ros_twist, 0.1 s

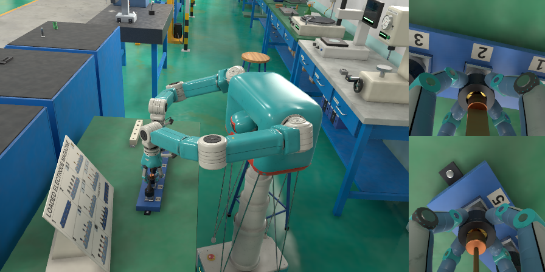R 443 -172 63, -1 1 -100, 14 99 1, 29, tips 0 -21 122, 21 0 122, 0 22 122, -22 0 122. L 512 43 67, 0 0 -100, -63 78 0, 29, tips 0 20 123, 21 0 122, 0 -22 123, -22 0 123. Base. Camera 706 1149 936, -29 -81 -51, -95 30 7

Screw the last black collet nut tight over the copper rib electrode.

right_twist: {linear: {x: 0.000, y: 0.000, z: 0.000}, angular: {x: 0.00, y: 0.00, z: 0.00}}
right_gripper: {position: 0.028}
right_thumb: {thumb_x: 0.000, thumb_y: -0.022, thumb_z: 0.000}
right_index: {index_x: 0.031, index_y: 0.000, index_z: 0.001}
right_middle: {middle_x: 0.000, middle_y: 0.031, middle_z: 0.001}
right_ring: {ring_x: -0.031, ring_y: 0.000, ring_z: 0.001}
left_twist: {linear: {x: 0.000, y: 0.000, z: 0.000}, angular: {x: 0.00, y: 0.00, z: 0.00}}
left_gripper: {position: 0.028}
left_thumb: {thumb_x: 0.000, thumb_y: 0.022, thumb_z: 0.000}
left_index: {index_x: 0.022, index_y: 0.000, index_z: 0.000}
left_middle: {middle_x: 0.000, middle_y: -0.030, middle_z: 0.001}
left_ring: {ring_x: -0.030, ring_y: 0.000, ring_z: 0.000}
cmd_vel: {linear: {x: 0.000, y: 0.000}, angular: {z: 0.00}}
